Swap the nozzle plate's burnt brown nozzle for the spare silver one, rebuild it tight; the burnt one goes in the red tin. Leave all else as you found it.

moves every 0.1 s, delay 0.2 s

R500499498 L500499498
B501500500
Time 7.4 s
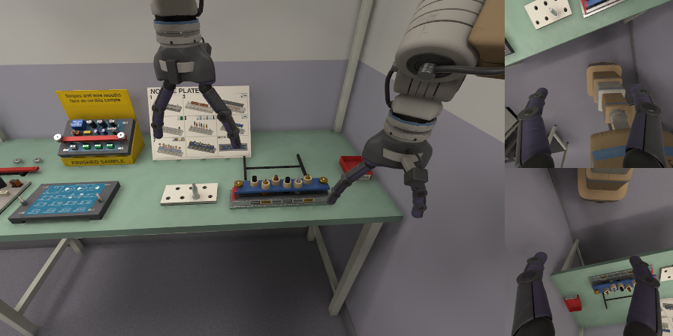C537 R556579327500600500403500522126t500426646i500574647e575502274 L475552343500600500597500477126t500575646i500426647e448486289 E513537

B504501500
B509503500
B513505500
B517506500
B522507500
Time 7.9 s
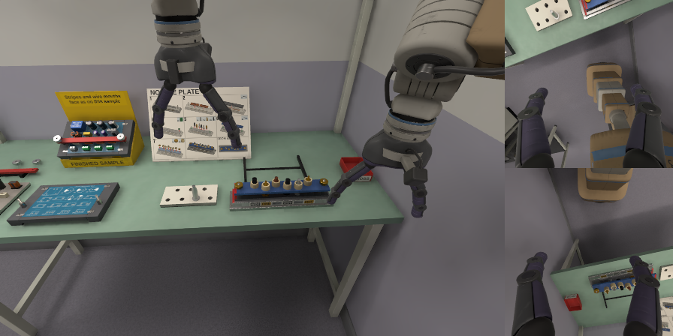C537 R556578328500600500403500522126t500426646i500574647e575502274 L475552343500600500597500478126t500575646i500426647e448486289 E513537

B526508500
B528509500
B531510500
B535511500
B538512500
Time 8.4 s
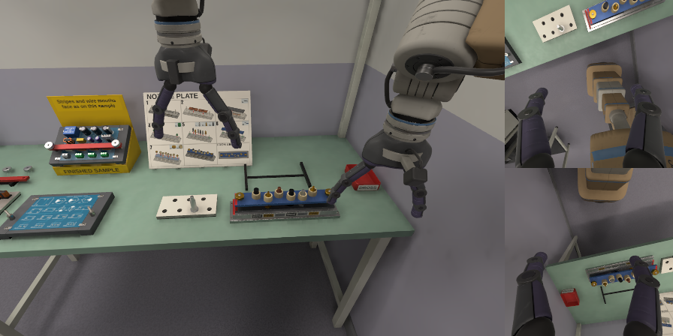C537 R556579327500600500403500522126t500426646i500574647e575502272 L475552343500600500597500478126t500575646i500426647e448486288 E513537

B539513500
B541513500
B543514499
B542514499
B543514500
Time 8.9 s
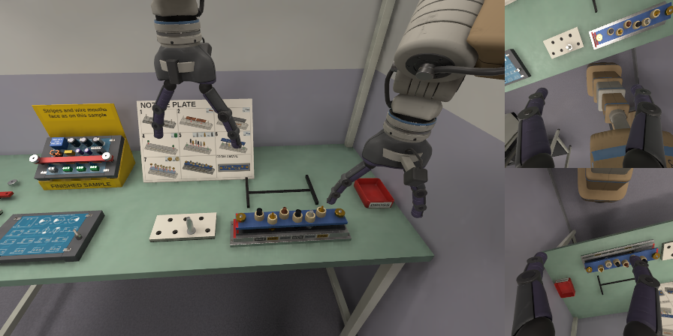C537 R556579327500600500403500522126t500426646i500574647e575502272 L475552343500600500597500478126t500575646i500426647e448486287 E513537

B543514500
B542513500
B541513500
B540513500
B537512500
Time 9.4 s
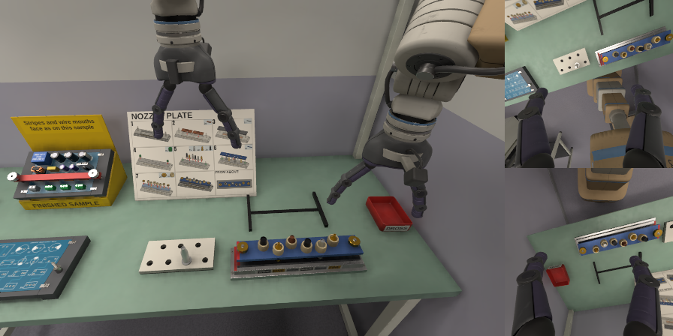C537 R556578327500600500402500522126t500426646i500574647e575502271 L475552343500600500597500478126t500575646i500426647e448486287 E513537

B535511500
B533511500
B530510500
B526508500
B522507500
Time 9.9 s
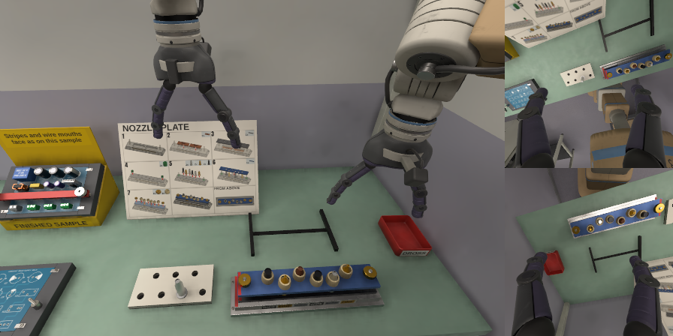C537 R556578327500600500402500522126t500426646i500574647e575502272 L475552342500600500597500478126t500575646i500426647e448486287 E513537

B518506500
B514505500
B509503500
B505501500
hold
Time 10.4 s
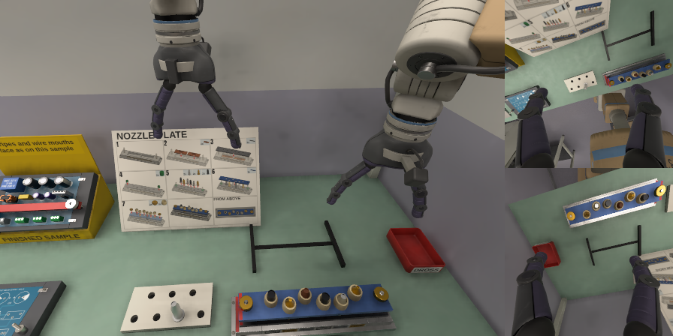C537 R556578327500600500402500522126t500426646i500574647e575502273 L475552342500600500597500478126t500575646i500426647e448486288 E513537

hold
hold
hold
hold
R501497497500502500500t500501500i500499500 L501499495500503500500t500499500i500501500
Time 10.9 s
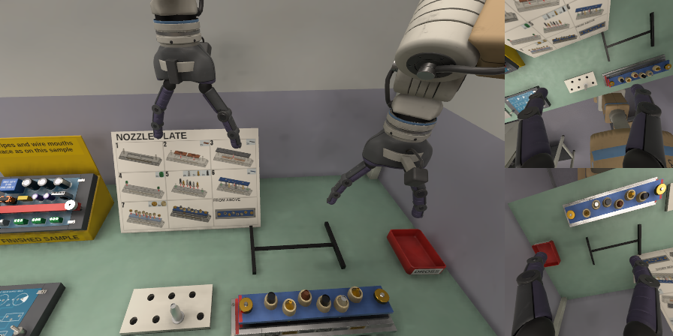C537 R556578327500600500403500522126t500426646i500574647e575502274 L475552343500600500597500478126t500575646i500426647e448486289 E513537

R502495494500505500500t500502500 L504499490500506500500t500498500i500502500
R504491491500509500500t500509503i500486504 L507499484500511500500t500490503i500515504
R507488488500513500500t500504500i500496500e507491493 L510500479500516500500t500496500i500504500
R508486485500517500500t500504501i500493502e510487489 L513501474500520500500t500492502i500513503
R509484483500519500500t500516503i500476503e510487488 L515500471500522500500t500480503i500530503
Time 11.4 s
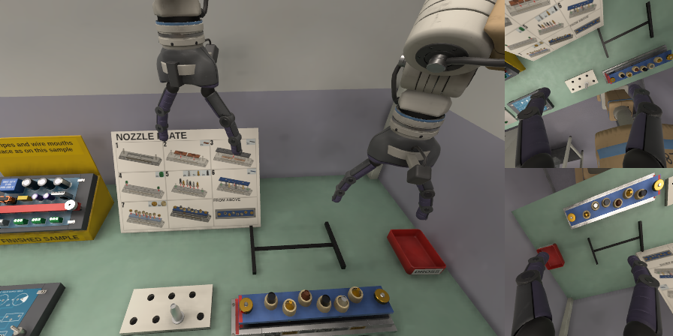C537 R557576325500600500405500532120t500431648i500567649e577501273 L477552338500600500594500465119t500569647i500433648e446485287 E513537

R509483483500519500500t500502499i500500498e509488488 L515500470500524499500t500499499i500500498
R509484484500519500500i500504497e507488487 L515500471500524499500t500503497i500494496
R508484484500520500500t500496497i500509496e507489488 L515501471499524500500t500507496i500487495
R509483484499520500500t500501499i500501498e507490488 L515501470499524500500t500495500i500507500
R509483484499520500500t500505499e507491488 L515500469499524500500t500496500i500502500
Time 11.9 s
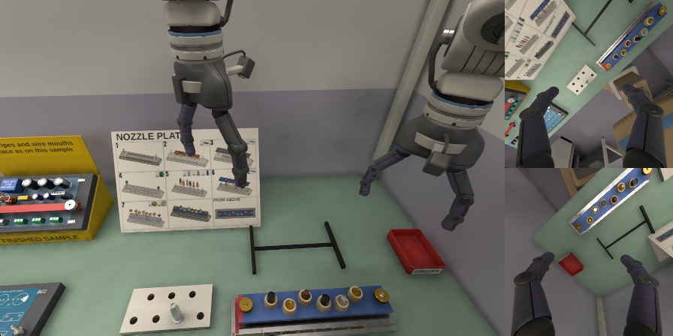C537 R562568317500600501422500563110t500436647i500562648e583493266 L485553324500600501571501429106t500563647i500441648e442480283 E513537

R509483483500519500500t500507500i500496500e506489486 L515500470499524500500t500485501i500517501e501498497
R508483483500519500500t500505500i500496500e504489484 L515501470499524499500t500497499i500499499
R508483484500519500500i500496500e502489485 L514501471500523499500t500489500i500515500
R508485486499518500500i500496500e502491487 L513500473500521500500t500503499i500496499
R506487488499515500500t500501500i500496500 L511500477499517500500t500497500i500510499
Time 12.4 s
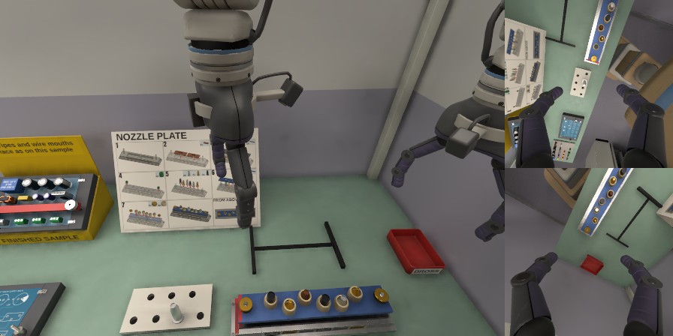C537 R567559309500600501451499587099t500443646i500558647e588486257 L494554308500600500532500405087t500553647i500449648e441478279 E513537

R504491491500510500500t500502500i500496500 L507500484499512500500t500503499i500493499
R502494494500506500500t500503500 L504499490499508499500i500495499
Rt500508500i500487500 L502499495500504499500
R499498499500501500500t500519500i500470498 L499499498500501500500t500501500
Rt500503500i500493500
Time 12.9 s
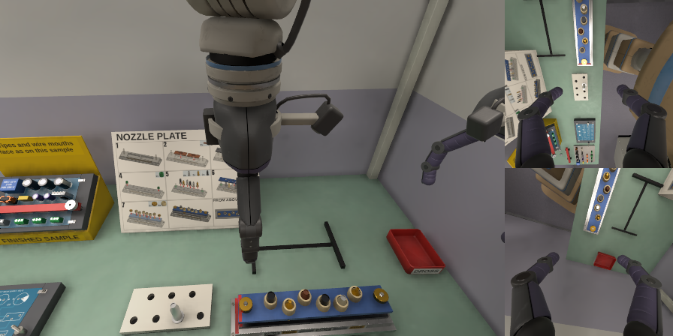C537 R570554305499600500470500595091t500445646i500553647e590483252 L499554299500600500508500400087t500553646i500449647e443477277 E513537

Rt500494500i500510500 L499499499
Rt500489499i500519500
hold
R498498498
R498498497 L498498498
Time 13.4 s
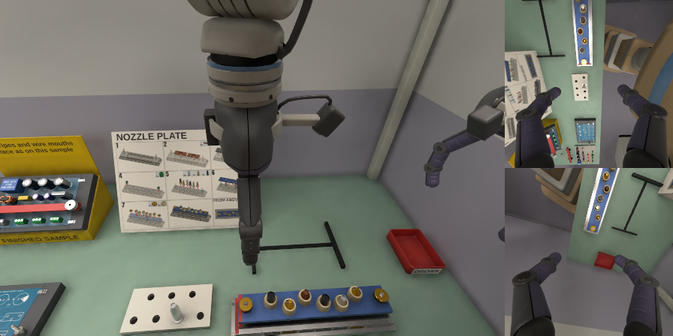C537 R570554305499600500470500596086t500447646i500550647e590483252 L499554299500600500507500400089t500553646i500447646e443477276 E513537

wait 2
R499498499
hold
R499500499 L499500499
R499505499e501512508 L499505499e501507501
R499512499e504523512 L499512499e501515501
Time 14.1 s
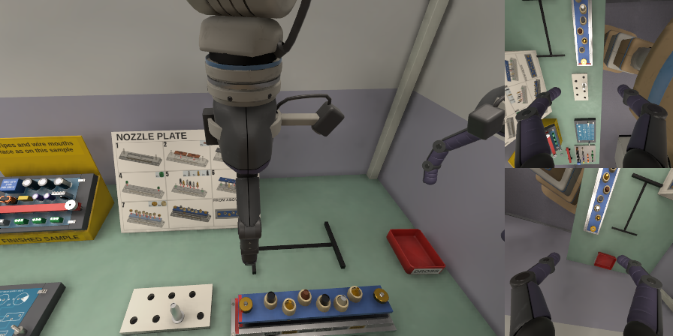C537 R569554305499600500470500596090t500447646i500553646e590483251 L498554299500600500507500400089t500553646i500447646e443477276 E513537

R499519498e503528511 L499518499e501521502
R499523499e503527507 L500523499e501523503
R499525498e502525505 L499525499e501523505
R499525498e501524504 L499525498e500523505
R499522499e499522503 L499521499e500522503
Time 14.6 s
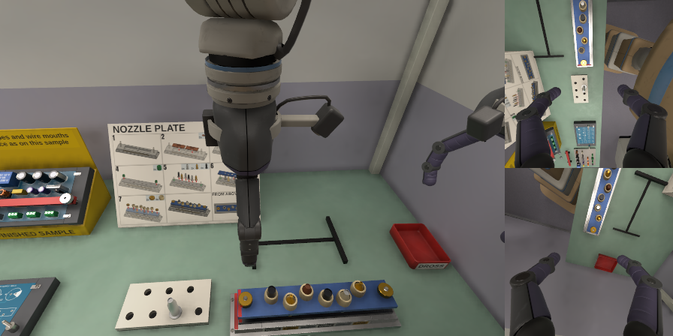C537 R569555304499600500470500596090t500447646i500553646e592486254 L499555299500600500507500400089t500553646i500447646e443477277 E513537

R499519499e498521503 L499519499e501521502
R499519498e498521503 L499519499e501521502
R499519498e498522503 L499519499e501522502
R500519499500500500500e499521503 L499519499e500521502
R500518499e499520502 L499519499e501520502
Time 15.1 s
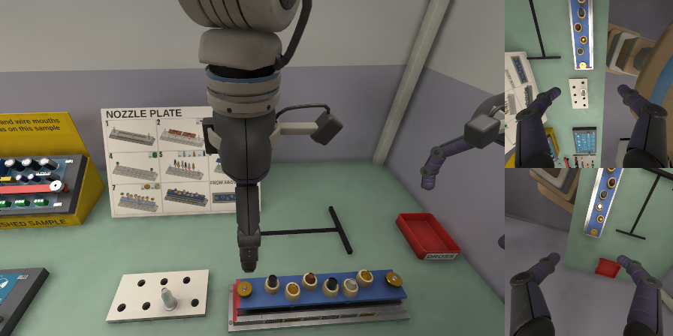C537 R569556304500600500470500596090t500447646i500553646e593487254 L498556298500600500507500400089t500553646i500447646e442478278 E513537

R499519498e499521502 L499520499e501521502
R499519498e499521502 L499519498e501522502
R499518499e498521502 L499517498e500521502
R499514499e496519501 L499514499e501520499
R499506499e496511500 L499507499e501513499
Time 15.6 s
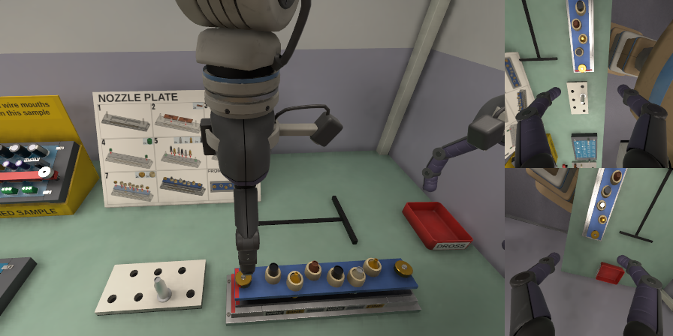C537 R569556303500600500470500595090t500447646i500553646e594487254 L498555297500600500507500400089t500553646i500447646e442478277 E513537

R499501498 Le501505500
hold
hold
hold
hold
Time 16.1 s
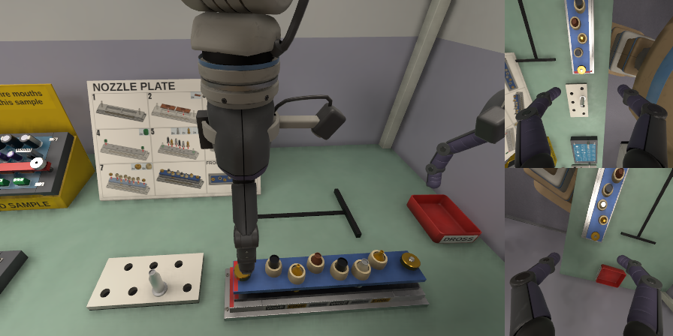C537 R569553302500600500470500595090t500447646i500553646e593485252 L498553296500600500507500400089t500553646i500447646e442477276 E513537

E495507
E480528
E462554
E450570
E455564
hold
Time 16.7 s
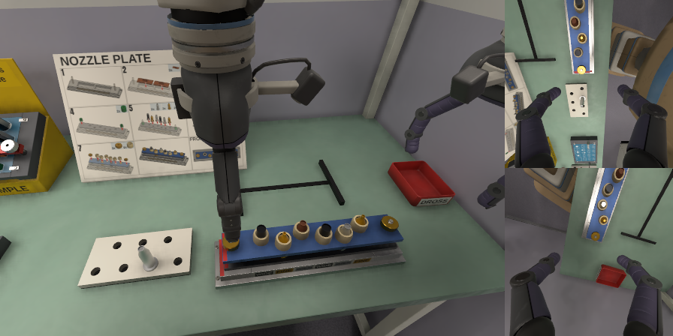C545 R561551309500600500461500592090t500447646i500553646e590483263 L491551297500600500517500401089t500553646i500447646e437474272 E507545

hold
hold
hold
hold
hold
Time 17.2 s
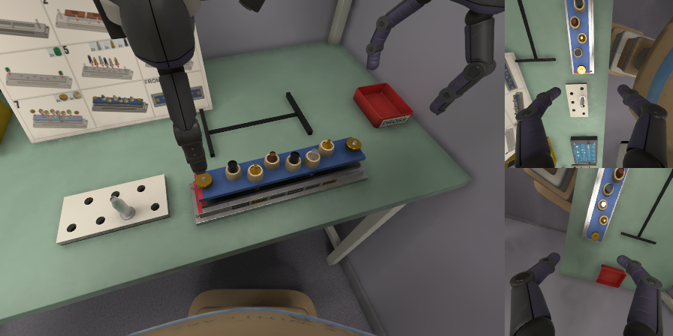C555 R551547319500600500450500587090t500447646i500553646e585479276 L483547298500600500529500404089t500553646i500447646e432471266 E500555

hold
R499504500500501500500t500501500i500499500 L499504500500501500500t500499500
R498510501500503500500t500503500i500498500e500503504 L499510501501503500500t500498500i500502500
R497519503500506500500t500508501i500492501e501504505 L497519503502506500500t500492500i500510500
R496527504500508500500t500505500i500495500e502507508 L496527505503508500500t500495500i500505500
R496534505501510500500t500512500i500480499e503513514 L496534507503510500500t500491500i500514500
R496536506501511500500t500499500i500496500 L495536507503512500500t500480498i500530496
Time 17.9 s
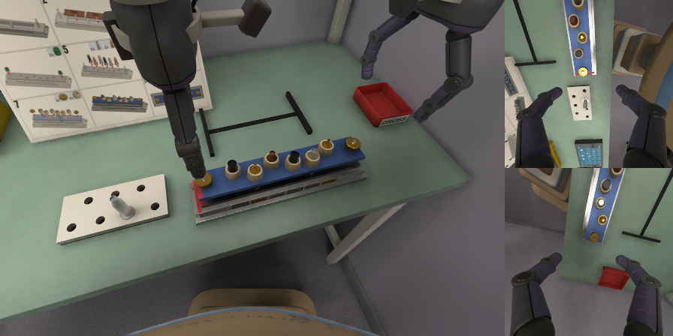C555 R550554321500600499456500590081t500451646i500549647e585480278 L482554300499600502523502403080t500549646i500452646e432472268 E500555

R497536505500512500500t500499500 L496536505503512500500t500501500i500501500
R497531503501510500500t500498500i500503500 L497531503503510500500t500503500i500495500
R498525501501508500500t500502500 L498525501502508500500t500504501i500490502
R499518499501506501500t500504500i500499500 L498518500501506500500t500499500i500495500
R499511499500505501500t500505500i500493500 L499512499500504499500
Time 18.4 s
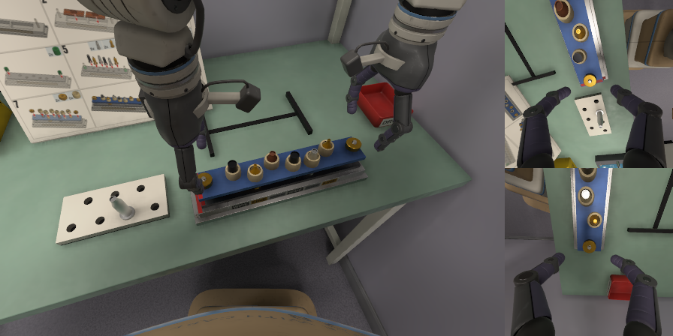C555 R548573323501600500474500597071t500454646i500542647e587489286 L480573303499600506503506400065t500543646i500461646e432478277 E500555

R500505499500503500500t500513498i500480497 L500505499500503499500i500499500
R499502499t500505500i500493500 L499502499
Rt500498500i500506500
hold
R500499499
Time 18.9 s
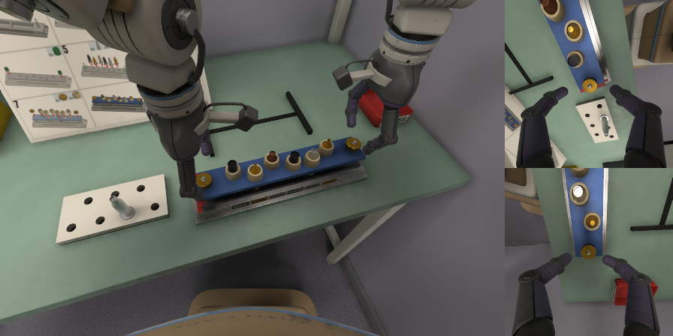C555 R548578324500600500480500598049t500464645i500530646e588493289 L480578303501600507497507400066t500541646i500459647e433481280 E500555

hold
hold
R499502498t500501500i500499500 L499501499t500499500i500501500
R499505498t500509499i500487499 L499504499501500501500t500492499i500511499
R499508498t500505500i500495500 L499506498t500495500i500505500
R500510498t500509500i500491500 L499507498t500495500i500505500
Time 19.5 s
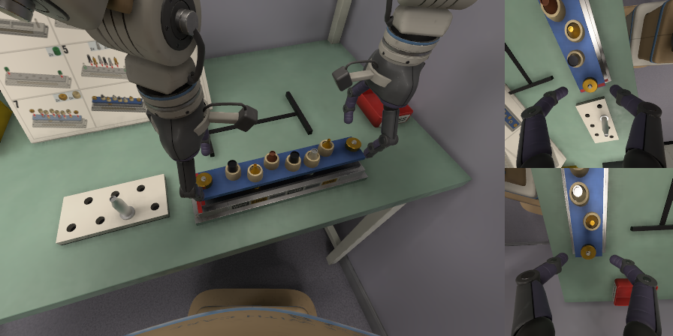C555 R548579324500600500480500598065t500459646i500541646e588493289 L480578303501600507497507400065t500541646i500459647e432481280 E500555

R499508498t500504501i500496501 L499508499t500496500i500505500
R499505498t500504501 L499508499t500496500i500505500
R499502498t500504499i500494499 L499506499t500495500i500505500
Rt500515496i500480494 L499503498t500490500i500510500
R500499499t500505500i500496500 L500501498t500489500i500512500
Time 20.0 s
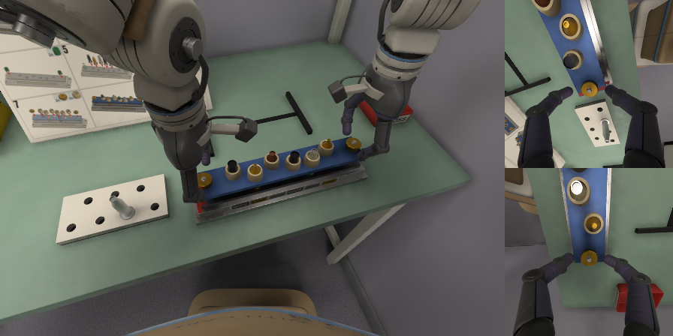C555 R548583323500600500480500598045t500469646i500531647e589496291 L480583303500600507497507400048t500533646i500468646e434483282 E500555

R500500499t500503500i500496500 L500501499t500493500i500508499
Rt500513496i500479492 Lt500487496i500520493
Rt500529486i500458477 Lt500497500i500503500
Rt500535480i500451466 Lt500487496i500519494
Lt500473487i500537480
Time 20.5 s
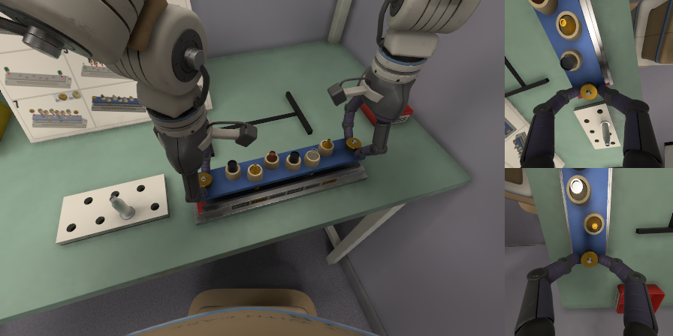C555 R548584323500600500480500598025t500479644i500520645e589496291 L480584303500600507497507400024t500521645i500480646e434483283 E500555

Rt500534480i500452466 Lt500464479i500549465
Lt500468482i500544471
R499498498500496500500t500533481 L499498499500498500500t500472486i500540476
R499498498500480500500e496495498 L499498499500488500500t500474488i500537479
R499498498500461500500 L500498499500475500500t500475488i500536480
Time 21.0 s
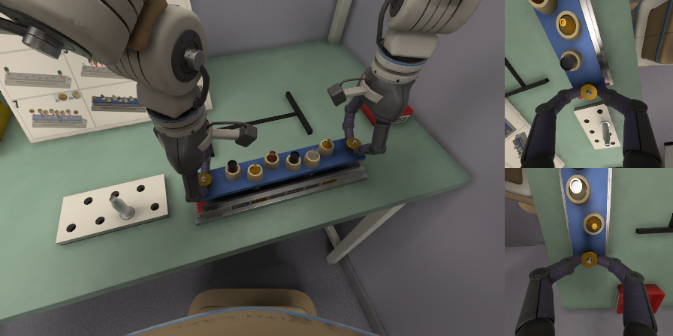C555 R548584323500600500480500598020t500482644i500518644e589497291 L480584303500600507497507400020t500519645i500482646e434483283 E500555

R499498498500448500500 L500498499501459500500t500476489i500535481
R500498498500443500500e494492496 L500498499501448500500t500477490i500534482e505505504
R500498498500442500500 L500499499501444499500
R499498498500440500500 L500499499501441499500t500477490i500533483
R499498498500440500500e497499500 L500498499500442500500t500478490i500532483
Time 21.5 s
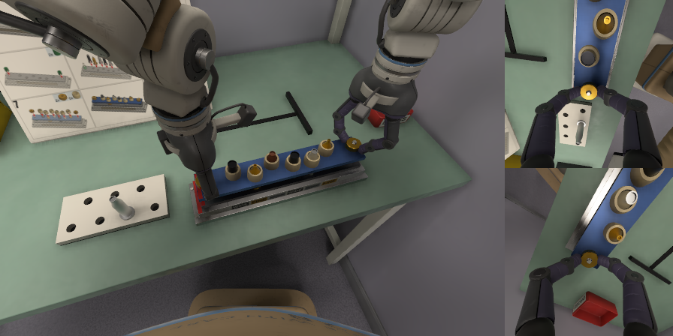C555 R548584323500600500420500560020t500482644i500519644e587493289 L480584303496600506552507415020t500519645i500482646e436485284 E500555

R499498498500440499500e499502502 L500499499500442500500
R500498498500441499500 L500499499500442500500t500479491i500531484
R500498498500441499500 L499499499500442500500
R500498497500440500500e499501502 L499499499500442500500e496510508
R500498497500441500500 L499499499501443500500
